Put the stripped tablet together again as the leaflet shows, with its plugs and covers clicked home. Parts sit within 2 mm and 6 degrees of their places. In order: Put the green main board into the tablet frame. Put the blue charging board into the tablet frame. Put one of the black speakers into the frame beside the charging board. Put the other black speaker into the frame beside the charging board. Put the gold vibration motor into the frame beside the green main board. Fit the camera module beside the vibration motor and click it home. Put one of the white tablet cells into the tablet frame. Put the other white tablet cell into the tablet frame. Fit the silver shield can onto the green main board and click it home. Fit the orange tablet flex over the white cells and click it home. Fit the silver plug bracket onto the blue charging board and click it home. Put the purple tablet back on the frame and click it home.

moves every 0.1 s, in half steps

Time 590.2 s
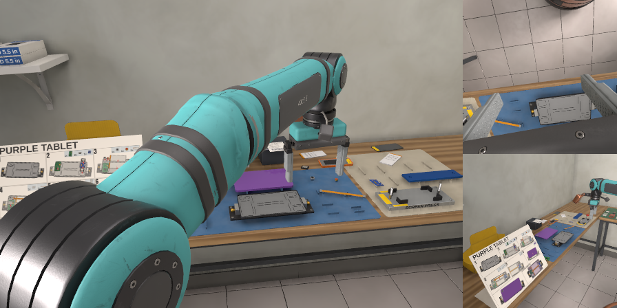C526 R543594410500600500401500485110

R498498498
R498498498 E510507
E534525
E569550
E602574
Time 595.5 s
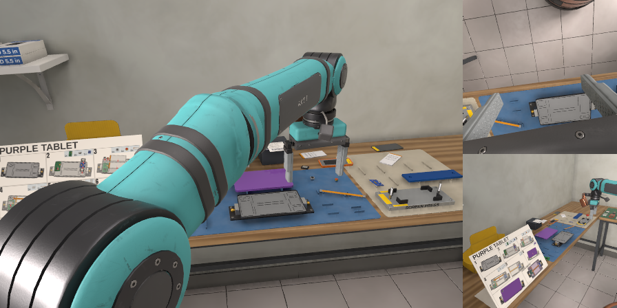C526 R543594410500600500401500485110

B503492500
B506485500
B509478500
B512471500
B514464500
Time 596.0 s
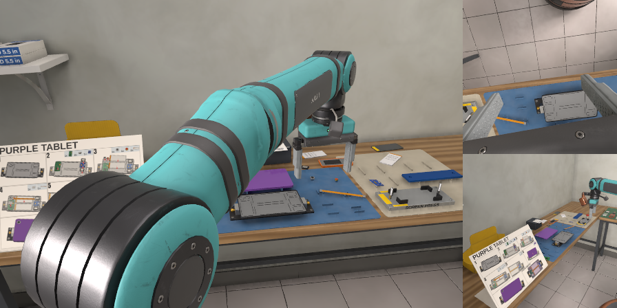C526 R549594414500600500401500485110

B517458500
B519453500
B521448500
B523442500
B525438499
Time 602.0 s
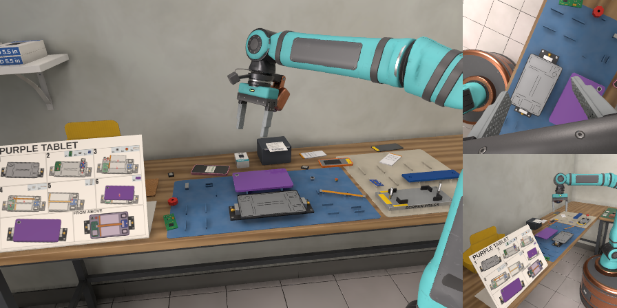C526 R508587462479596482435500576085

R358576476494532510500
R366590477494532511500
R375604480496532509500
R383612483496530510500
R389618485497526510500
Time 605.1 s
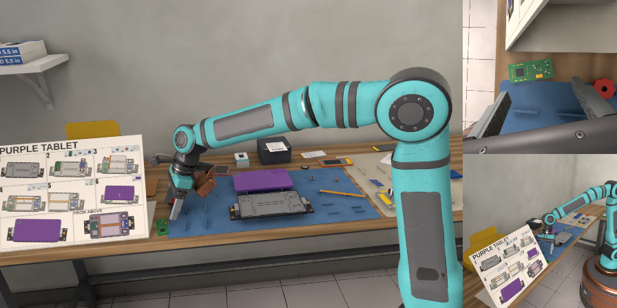C526 R447641452465593488469500595085

R461510464507514477500
R468528469507512479500
R481532480
R492524490
hold
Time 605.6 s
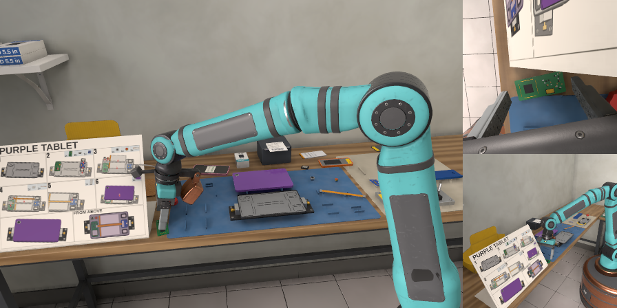C526 R441645447476597494475500597085

hold
R502498499
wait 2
R500502498
R497506497498500501500
R495512497
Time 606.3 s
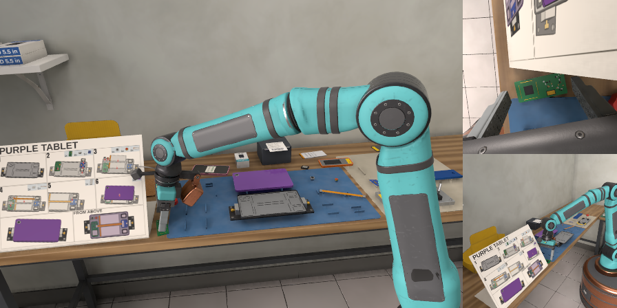C526 R440647447476597494475500597085

R495518497497500503500
R497520497
R499520498
R500514498
R502508499
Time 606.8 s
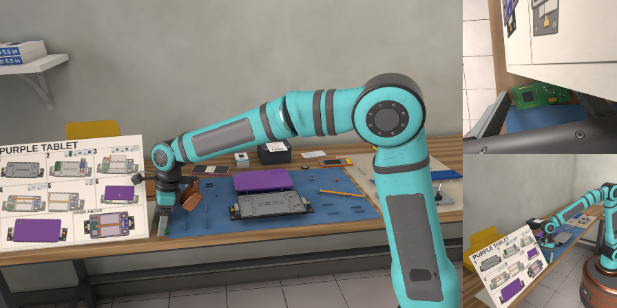C526 R439651446474596493475501597085

R502502499
hold
hold
hold
R502496499500500500488
hold
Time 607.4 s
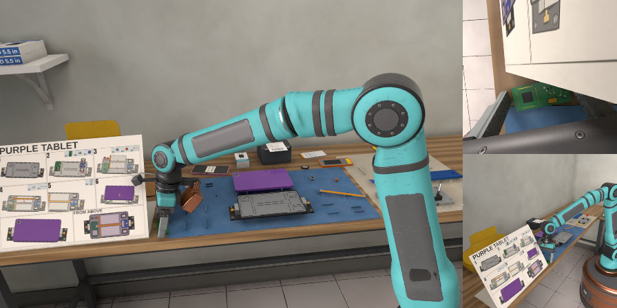C526 R439652446474596493475501597085

hold
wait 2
R504484499
R512470501
R530442504500502500500
R552420505500504500500
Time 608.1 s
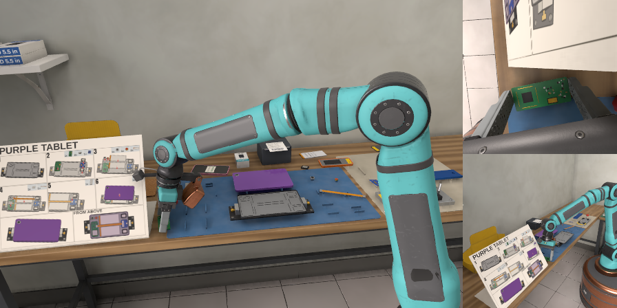C526 R441648447474596492475501597077

R580406510501506502500
R604406513501510502500
R625426517501512504500
R637446518499514504500
R647474519500514502500
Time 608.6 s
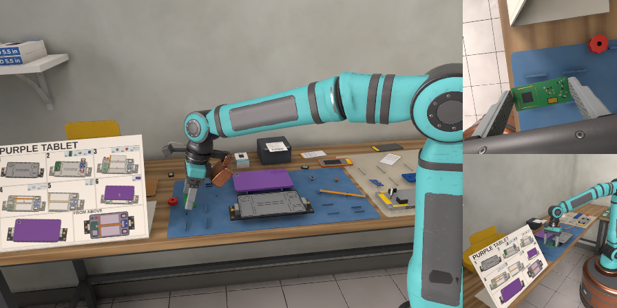C526 R465631450471596495483500599077

R649490519500514502500
R651508520502512502500
R647520518502512502500
R635536518502510502500
R615548514500508500500
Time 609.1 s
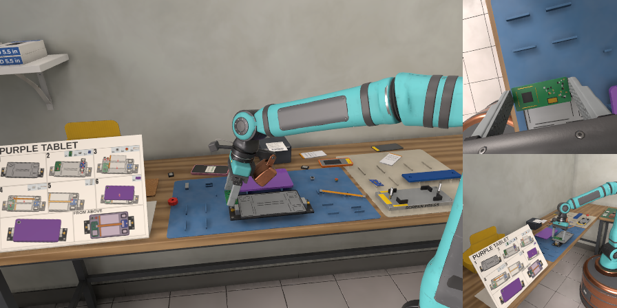C526 R495634454468595497492500600077

R584548509
R554538506
R526520502
hold
hold
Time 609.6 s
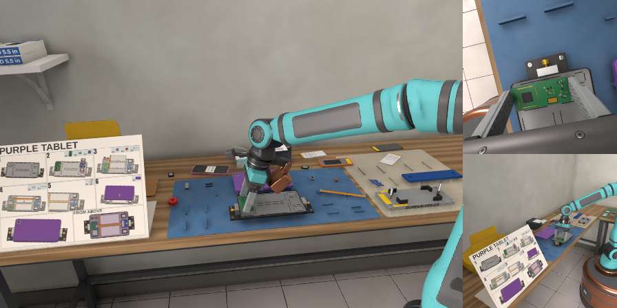C526 R504641455469595498493500600077

hold
R502506500502500502500
R502514502
R502518502
R502516500
hold
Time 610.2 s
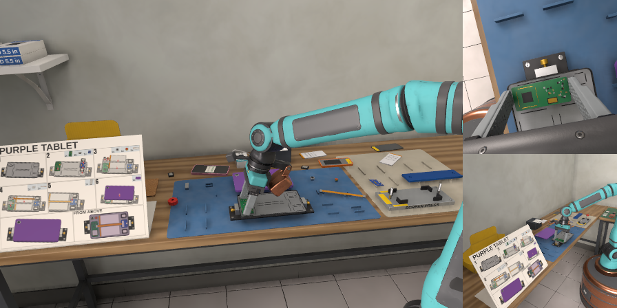C526 R504643456468595498493499600077

R502504498500500500510
R502498498500500500505
hold
R502492498
R504484500
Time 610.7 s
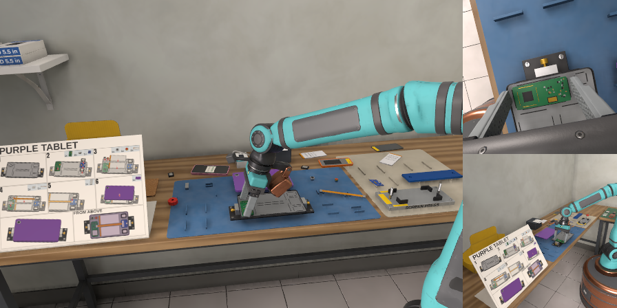C526 R504644456468595498493500600082

R520474503
R541468511
R577464521500498498500
R608462531500498496465
R636464540501494492500
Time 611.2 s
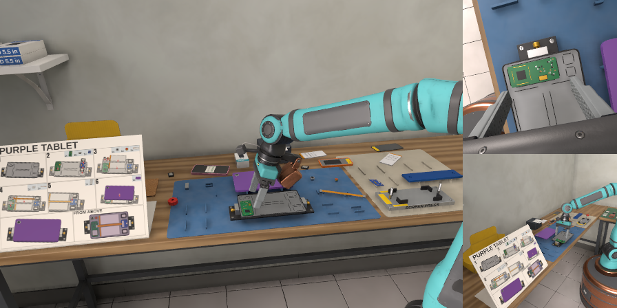C526 R514638459469595498492500600074

R649470543501494488500
R655478545503490486500
R656486545504490484500
R658492545504490484500
R659496546502490482500
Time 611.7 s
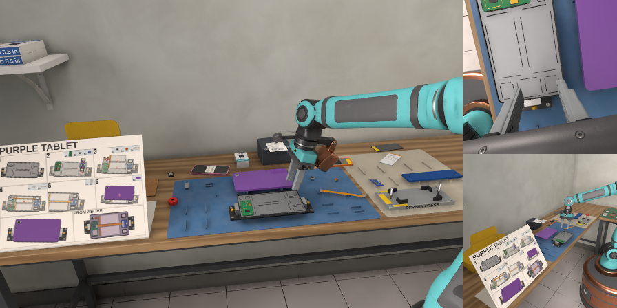C526 R542634468476597498487499599047

R659498547502490482500
R659500547503490482500
R658502547503490482500
R658506548503490482500
R658510548504490482500
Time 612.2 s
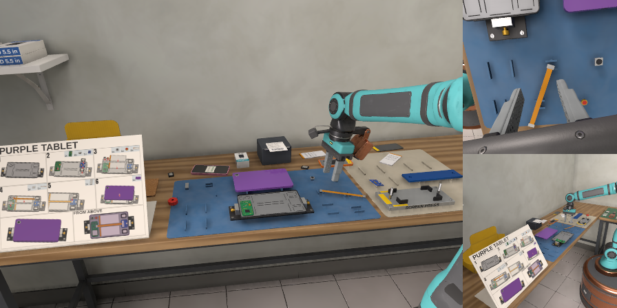C526 R578634479488599498479500598047

R658516546504490482500
R658524547504490482500
R651534546504490484500
R640542543
R625548537502496492500
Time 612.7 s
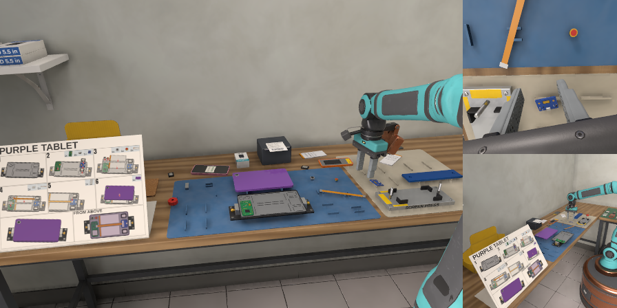C526 R610640488497600499472500596047

R590544526502498494500
R558538517
R527524508
hold
hold
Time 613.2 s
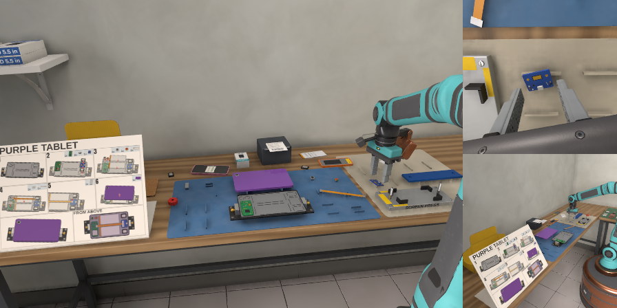C526 R622647492499600500471500596047

hold
hold
hold
R499498498
R497498497
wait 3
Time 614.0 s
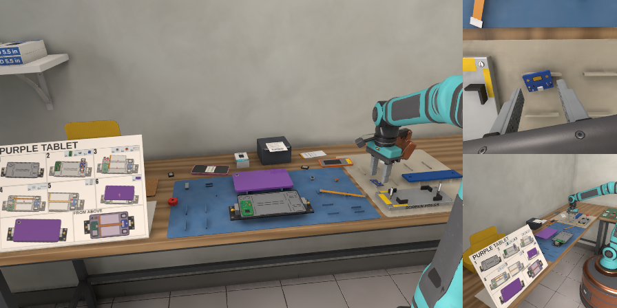C526 R622647492500600500471500596047

R500500500500500506500
R498502499500498513500
R497504497498496527500
R495504496498494535500
R495506494497496537500
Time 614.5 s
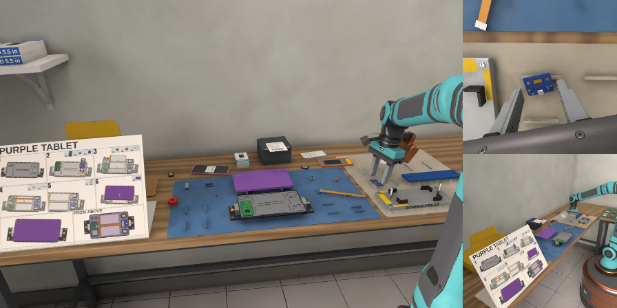C526 R622648492488599499470497595047

R497508497497496530500
R497512497498498518500
R497514497
R495512496
R497508497
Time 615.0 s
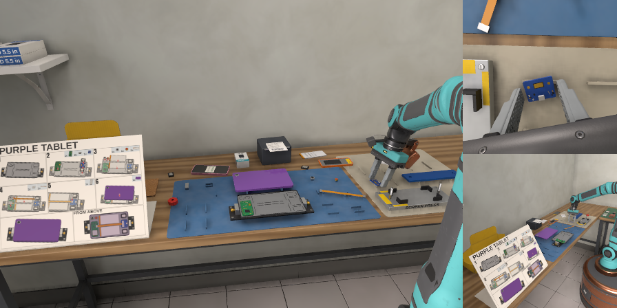C526 R621650492474597498469494595047

hold
hold
hold
R499498497500500500488
hold
hold
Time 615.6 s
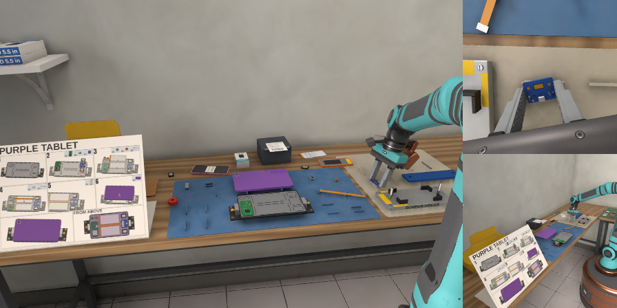C526 R621651492474597498469494595039

hold
R500496500
R501484498
R499466497
R491442495
R476426490501502498500
R440432476500506494500
